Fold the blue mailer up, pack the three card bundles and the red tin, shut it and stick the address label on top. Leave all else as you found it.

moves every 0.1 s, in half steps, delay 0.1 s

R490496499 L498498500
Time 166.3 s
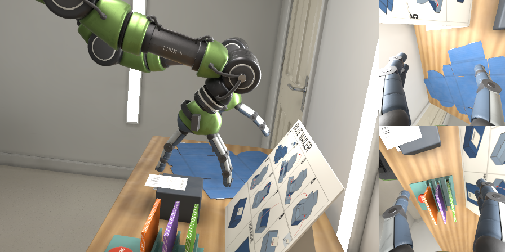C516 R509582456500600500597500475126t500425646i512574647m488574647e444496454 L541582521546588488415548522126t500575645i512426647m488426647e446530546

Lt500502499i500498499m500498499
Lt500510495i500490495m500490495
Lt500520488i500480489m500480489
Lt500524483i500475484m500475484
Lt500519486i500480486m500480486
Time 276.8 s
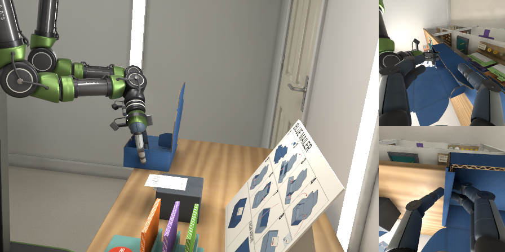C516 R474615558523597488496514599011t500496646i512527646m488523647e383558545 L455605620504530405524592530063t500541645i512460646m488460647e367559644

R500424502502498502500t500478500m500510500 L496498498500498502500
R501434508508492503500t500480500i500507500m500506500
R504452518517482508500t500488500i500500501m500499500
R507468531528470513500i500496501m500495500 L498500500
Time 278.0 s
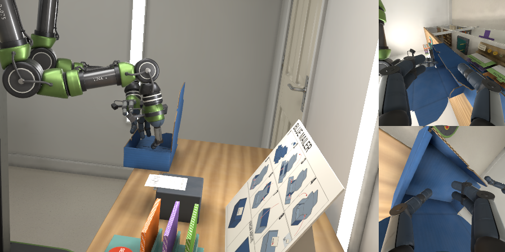C516 R477606575490587548442456569037t500472645i512527647m488527647e388557543 L455604620505530405521593530063t500541645i512460646m488460647e367559644

R500534518532476501500
R499538510520488500500 L498500500
R499544508
R497548506 L498500500500500502500
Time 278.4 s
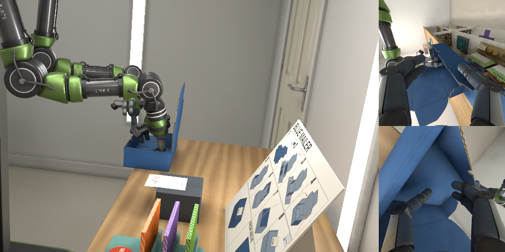C516 R477612578482577561434444551037t500472645i512526647m488527647e390557541 L455604620505530405521593530063t500541645i512460646m488460647e367559644

R499544506 L500500500
R498530504 L510506503500498500500
L523512506502500496500
L540510502507506491500
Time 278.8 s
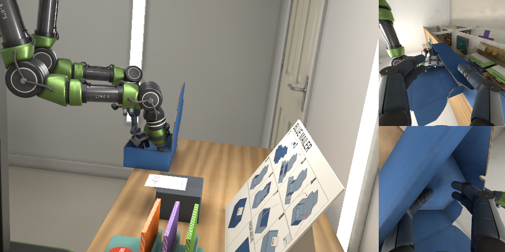C516 R477618579482577562434444550034t500476644i512526647m488527647e391557541 L456605620505530405521593530063t500541645i512460646m488460647e367559644

R494508501t500495502 L551506492512514485500
Rt500494502 L558502476518522480500
Rt500493502 L556500460522526480500
Rt500492502 L546500441524528477500t500501500
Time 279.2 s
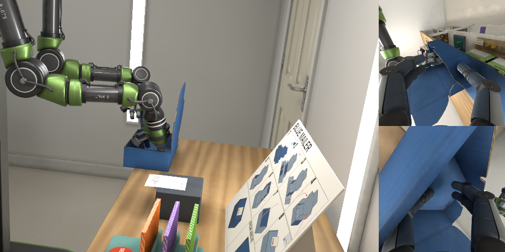C516 R478618579483577561434445551033t500477644i512526647m488527647e391557541 L464607619500536407531589534062t500540645i512460646m488460647e374560646

Rt500491502 L530500428524530479500
Rt500490503 L508500423522530480500t500501501
Rt500489503 L488500423520530482500
Rt500488503 L466502429518528482500
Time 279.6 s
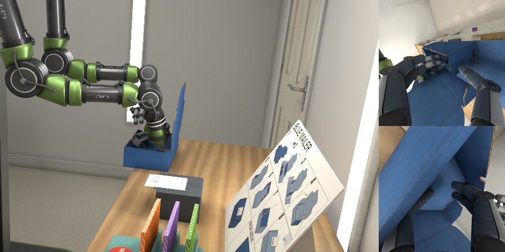C516 R478618579483577561434445551033t500476645i512526647m488527647e391557541 L469607608489549414547579539064t500541646i512460646m488460647e380560648

L453504441516528484500
Rt500487503 L451504457515524486500
Rt500486502 L457502473511518491500
Rt500486502 L470500485506512495500
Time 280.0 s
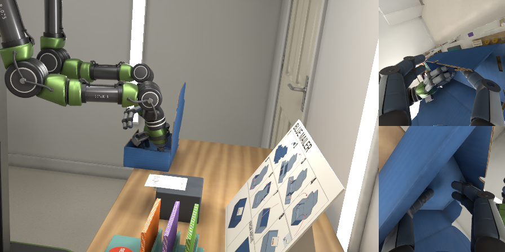C516 R478617579483577561434445551034t500476645i512526647m488527647e391557541 L462608598481559421560570538064t500542646i512460646m488460647e377560648

Rt500485502 L487496493502506498500t500499499
L510480501t500497499
Rt500484503 L527460505500500500500
Rt500483503 L533442510t500496500
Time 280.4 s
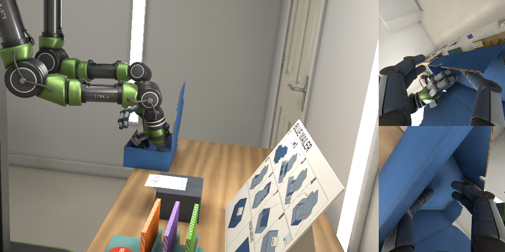C516 R477617579482577561434445551034t500475645i512526647m488527647e391557541 L460607597479561423563569537064t500542645i512460646m488460647e375560648

L523436512
Rt500482502 L513452509t500499500
Rt500481502 L505474506t500501500
hold
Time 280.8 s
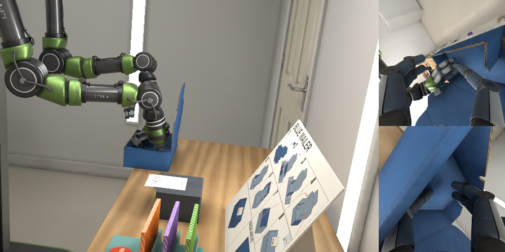C516 R477617579482577561434444550035t500475645i512526647m488527647e391557541 L464598599480561423563568538062t500540645i512460646m488460647e379560647

Rt500480502
hold
Rt500480502
Rt500479502
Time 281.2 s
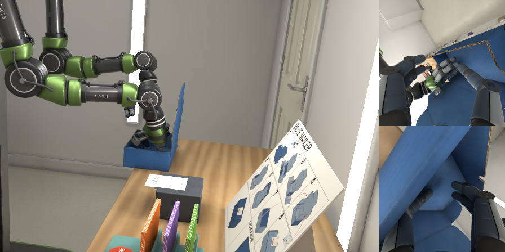C516 R477617580482577561434444550035t500474645i512526647m488527647e391557541 L464597599480561423563568537063t500540645i512460646m488460647e380560647

hold
L502500498
Rt500478502
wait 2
Rt500477502 L496496504493494507500
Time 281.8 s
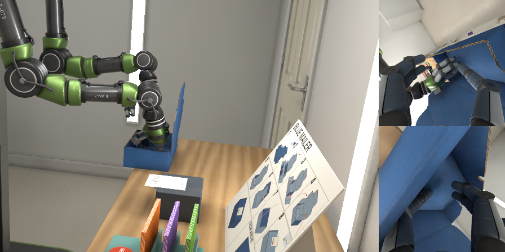C516 R477617580482577562434444550036t500474645i512526647m488527647e391557541 L464597599480561423563568537063t500540645i512460646m488460647e380560647

L489490511484486516500t500496500i500503500m500503500
L482486520471474529500t500498500i500502500m500502500
Rt500476502 L475482527462466538500t500496500i500503500m500504500
L473482531453458545500t500500501i500501500m500501500
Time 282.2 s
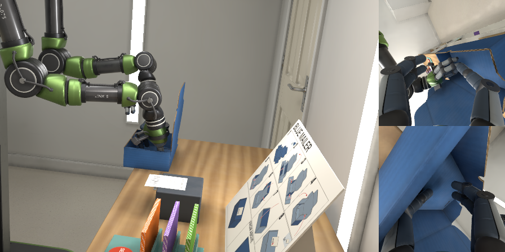C516 R477617580482577562434444550036t500474645i512526647m488527647e391557541 L463595601482550415551578535059t500538645i512462646m488462647e379560647

L471486533449456550500t500501500
Rt500476502 L473496531445456552500t500501500
Rt500475502 L477506531445456552500
L483518528443458552500
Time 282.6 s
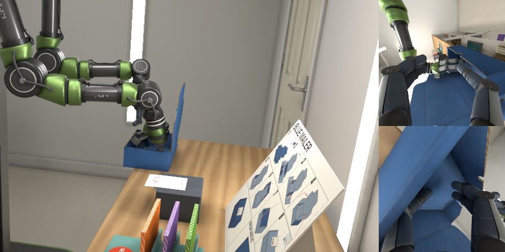C516 R477617580482577562434444550036t500473645i512526647m488527647e391557541 L458593606495519402519596518058t500539646i512463646m488463647e373560647

L489528527443456550500
L491538525443456550500
Rt500475502 L495546525443456550500
L497550525443456550500
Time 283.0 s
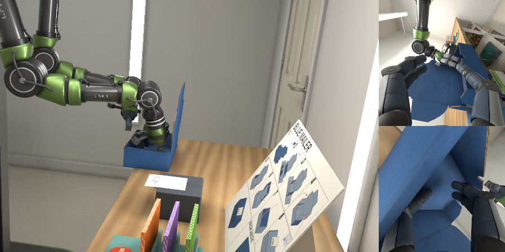C516 R477617580482577562434444550037t500473645i512526647m488527647e391557541 L457597611519488403489598486058t500538646i512463646m488463647e370559645

L497552525443456550500
Rt500475502 L497554525445456550500
Rt500474502 L497556525445456550500
L497558526445456548500
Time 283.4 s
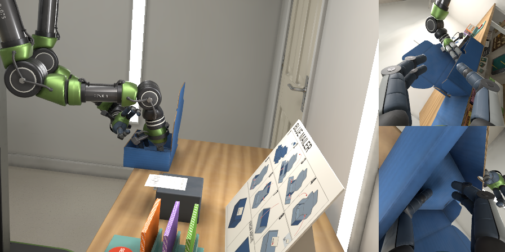C516 R477617580482577562434444550037t500473645i512526647m488527647e391557541 L457605615549468419471582451058t500538646i512463646m488463647e369559644

L495558529443454548500
L495558531443454550500
L495560531443456550500
L496562535443458550500
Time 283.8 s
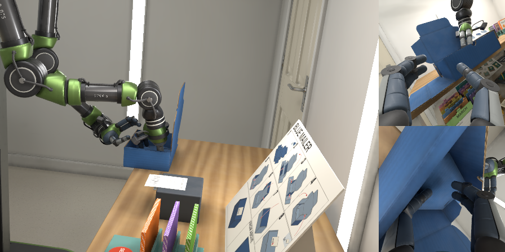C516 R477617580482577562434444550037t500472646i512526647m488527647e391557541 L457614621577464447468551420058t500538646i512463646m488463647e369559643

L494562537443458550500
L494560539445460548500
L494558537449464546500
L497550532458470537500
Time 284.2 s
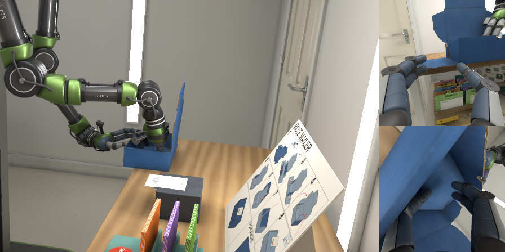C516 R477617580482577562434444550037t500472646i512526647m488527647e391557541 L456624628594476477480514403058t500538646i512463646m488463647e369559644

L503538524467478528500
Rt500474501 L520524514477486515500
L537514504486494504500
L552506498496500496500
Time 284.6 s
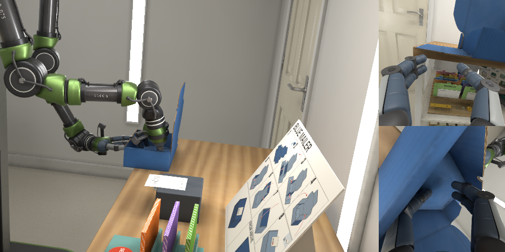C516 R477617580482577562434444550038t500472646i512526647m488527647e391557541 L457631632599487493492493401058t500538646i512463646m488463647e370559645

L556500496505500493500
L544490499519500490500
L528480503533498490500
L517468504548496493500
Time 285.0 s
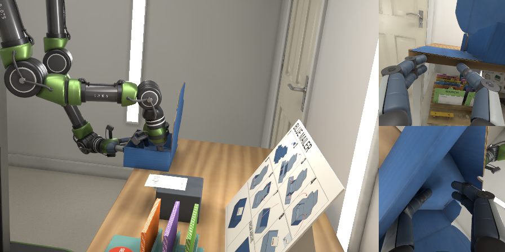C516 R477617580482577561434444550037t500472645i512526647m488527647e390557541 L465630632598483492492498400058t500538646i512463646m488463647e381560648

L510460503558492498500
L512456499563486505500
L513454495564480513500
L515454490564480515500i500500501
